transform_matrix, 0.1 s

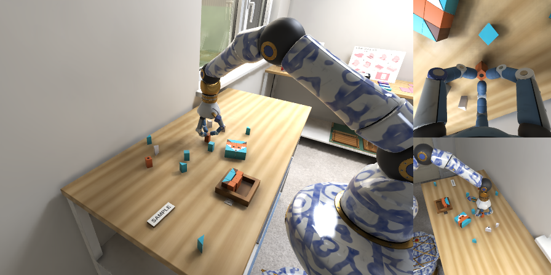R 604 -200 34, 0 0 -100, 94 34 0, 19, tips 0 -18 133, 14 8 133, -15 8 134. Base. Camera 247 479 489, 40 -75 -52, -87 -50 5
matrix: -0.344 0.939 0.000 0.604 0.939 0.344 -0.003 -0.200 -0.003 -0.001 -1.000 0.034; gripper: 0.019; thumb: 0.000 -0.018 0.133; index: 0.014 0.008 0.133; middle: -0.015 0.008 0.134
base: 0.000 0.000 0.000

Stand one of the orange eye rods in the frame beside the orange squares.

matrix: -0.344 0.939 0.000 0.605 0.939 0.344 -0.003 -0.200 -0.002 -0.001 -1.000 0.033; gripper: 0.003; thumb: 0.000 -0.017 0.132; index: 0.011 0.006 0.131; middle: -0.011 0.006 0.131
